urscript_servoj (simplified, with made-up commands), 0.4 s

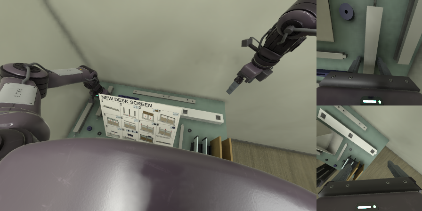R joints 129 43 -134 99 -71 25 99, 504 -270 356, 0 0 -100, 65 -76 0, 110. L joints 69 48 -119 52 -45 13 103, 485 474 17, 0 0 -100, 0 100 0, 50. Torso joints 938. Base. Camera 121 14 770, 47 9 -88, 19 -98 0
right: servoj([2.2544, 0.7465, -2.3382, 1.7349, -1.2320, 0.4294, 1.7308])
right: rq_move(0)
left: servoj([1.2028, 0.8433, -2.0734, 0.9068, -0.7846, 0.2352, 1.7960])
left: rq_move(139)
set_torso([0.938])
set_base([0.000, 0.000, 0.0000])

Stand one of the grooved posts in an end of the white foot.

left: servoj([1.1948, 0.8388, -2.0715, 0.8966, -0.7788, 0.2380, 1.7956])
left: rq_move(230)
